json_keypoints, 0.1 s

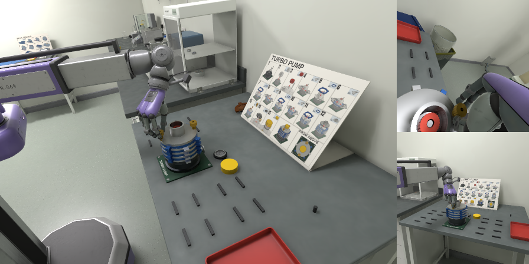R 543 -376 153, 1 0 -100, -87 -49 0, 19, tips 13 30 121, 24 64 123, 6 64 122, -8 30 73, -16 31 63. Base. Camera 359 -954 516, 41 73 -54, 83 -55 -11
{"arm": {"points": [542.7, -375.6, 272.7, 560.4, -366.3, 152.8, 526.3, -385.3, 152.7], "thumb": [13.0, 29.7, 121.1], "index": [24.0, 63.6, 122.5], "middle": [6.2, 64.0, 122.1], "ring": [-8.5, 30.0, 73.3], "little": [-16.5, 30.6, 63.0]}, "base": [0.0, 0.0, 0.000]}

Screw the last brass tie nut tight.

{"arm": {"points": [543.5, -376.4, 272.9, 560.5, -367.2, 152.9, 525.3, -384.4, 153.0], "thumb": [14.1, 29.8, 121.2], "index": [23.5, 63.6, 122.6], "middle": [6.3, 64.5, 122.1], "ring": [-8.5, 30.0, 73.2], "little": [-16.3, 30.8, 63.6]}, "base": [0.0, 0.1, 0.000]}
